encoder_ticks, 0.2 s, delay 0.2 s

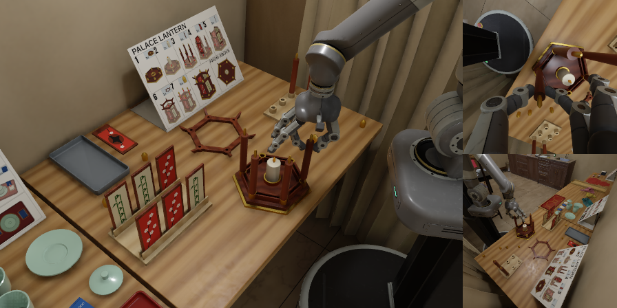R joints -5 0 -18 142 -11 44 -25, 367 -70 189, 1 0 -100, 100 1 1, 16, tips 0 -21 176, 30 99 175, 0 18 178, -30 95 176. Torso joints 756. Base. Camera 457 806 969, 10 -71 -69, -99 -16 2
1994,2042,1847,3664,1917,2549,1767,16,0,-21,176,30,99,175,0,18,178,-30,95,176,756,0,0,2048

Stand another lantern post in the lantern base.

1996,2059,1847,3669,1933,2524,1765,1,0,-14,173,30,99,175,0,7,174,-30,95,176,756,0,0,2048
